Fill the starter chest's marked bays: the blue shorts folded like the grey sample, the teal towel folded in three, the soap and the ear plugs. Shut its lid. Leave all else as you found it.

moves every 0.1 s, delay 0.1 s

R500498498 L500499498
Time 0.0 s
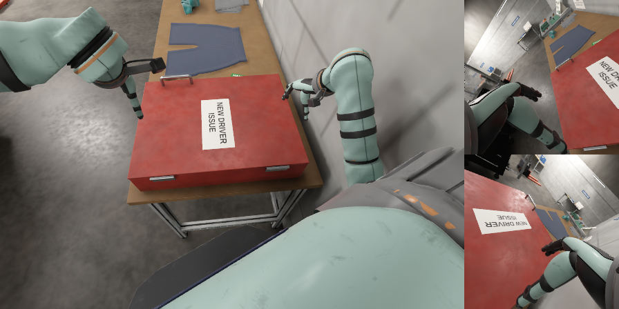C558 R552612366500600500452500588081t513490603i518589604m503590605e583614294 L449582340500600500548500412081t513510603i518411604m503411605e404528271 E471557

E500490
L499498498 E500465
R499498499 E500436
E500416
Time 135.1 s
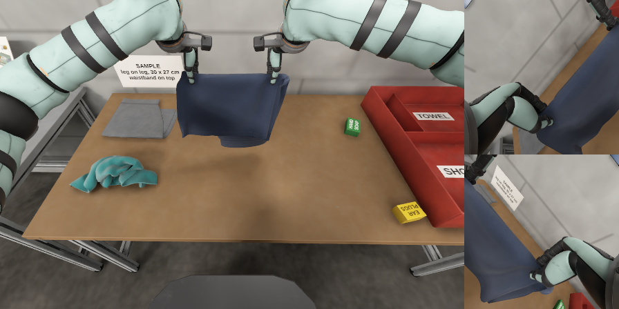C551 R529568372500600500491499600003t514526605i518542605m503542605e594532306 L480568371500600500492500400002t513474604i518459605m503459606e419547308 E500549

R501479498 L499479498
R500486498 L499486498
R500493498 L499493498
hold
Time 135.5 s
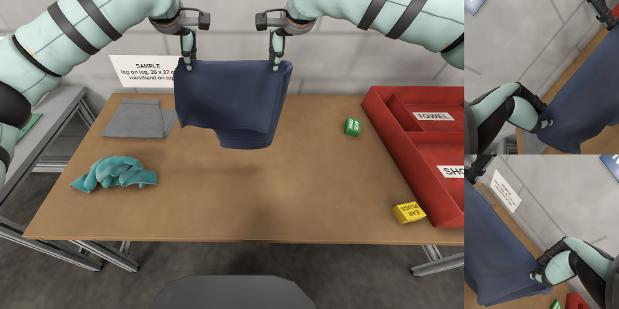C551 R529562371500600500491500600003t514526605i518542605m503542605e593529306 L479562371500600500492500400002t513474604i518459605m503459606e419544308 E500549

hold
hold
hold
hold
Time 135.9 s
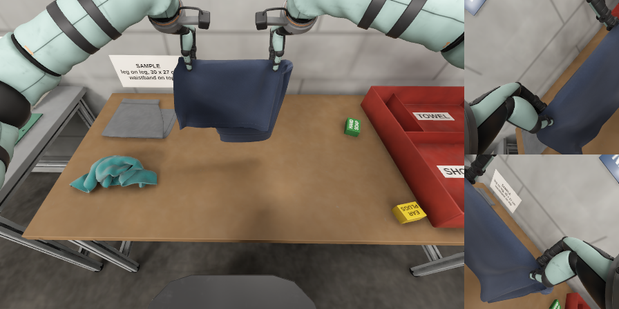C551 R529562371500600500491500600003t514526605i518542605m503542605e593529306 L479562371500600500492500400002t513474604i518459605m503459606e419544308 E500549

hold
hold
hold
hold
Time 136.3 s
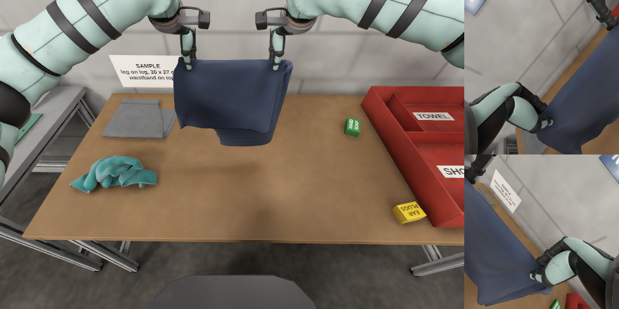C551 R529562371500600500491500600003t514526605i518542605m503542605e593529306 L479562371500600500492500400002t513474604i518459605m503459606e419544308 E500549

hold
hold
hold
hold
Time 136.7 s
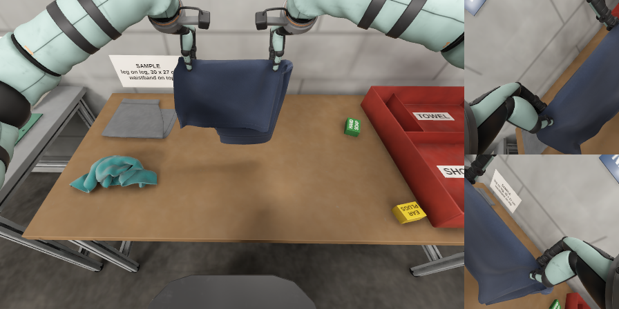C551 R529562371500600500491500600003t514526605i518542605m503542605e593529306 L479562371500600500492500400002t513474604i518459605m503459606e419544308 E500549

hold
hold
hold
hold
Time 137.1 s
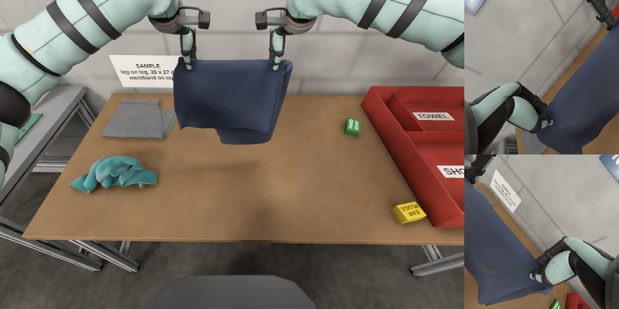C551 R529562371500600500491500600003t514526605i518542605m503542605e593529306 L479562371500600500492500400002t513474604i518459605m503459606e419544308 E500549

hold
hold
hold
hold
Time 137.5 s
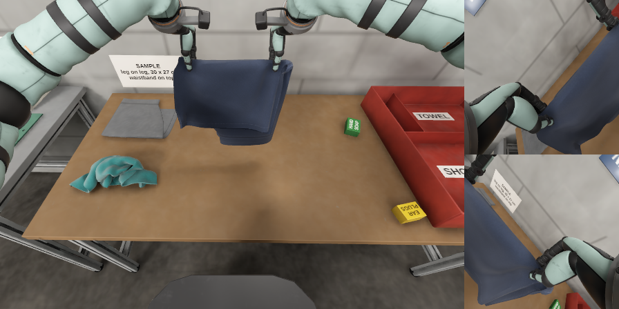C551 R529562371500600500491500600003t514526605i518542605m503542605e593529306 L479562371500600500492500400002t513474604i518459605m503459606e419544308 E500549

hold
hold
hold
hold
